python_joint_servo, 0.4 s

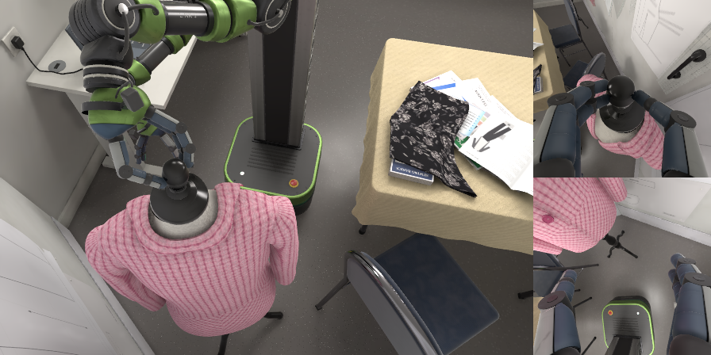R joints 22 -2 87 61 -82 56, 537 -247 945, 50 19 -85, -5 -97 -25, 126, tips 0 -75 146, 12 74 147, -12 74 147. L joints -30 64 56 -39 -73 158, 808 1 1421, 36 66 -66, 88 -47 0, 32, tips 0 25 144, 12 -26 146, -12 -24 146. Torso joints 816. Camera 1063 214 1921, -48 -12 -87, -22 98 -1
right.servo_j([0.381, -0.028, 1.525, 1.064, -1.439, 0.985])
right.gripper.move(0.126)
right.move_thumb(0.000, -0.075, 0.146)
right.move_index(0.012, 0.074, 0.147)
right.move_middle(-0.012, 0.074, 0.147)
left.servo_j([-0.521, 1.124, 0.977, -0.673, -1.276, 2.755])
left.gripper.move(0.032)
left.move_thumb(0.000, 0.025, 0.144)
left.move_index(0.012, -0.026, 0.146)
left.move_middle(-0.012, -0.024, 0.146)
torso.move(0.816)

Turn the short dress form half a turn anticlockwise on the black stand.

right.servo_j([0.380, -0.028, 1.524, 1.063, -1.438, 0.985])
left.servo_j([-0.489, 1.008, 1.224, -0.448, -1.274, 2.490])
left.gripper.move(0.040)
left.move_thumb(0.000, 0.029, 0.144)
left.move_index(0.012, -0.030, 0.146)
left.move_middle(-0.012, -0.028, 0.146)
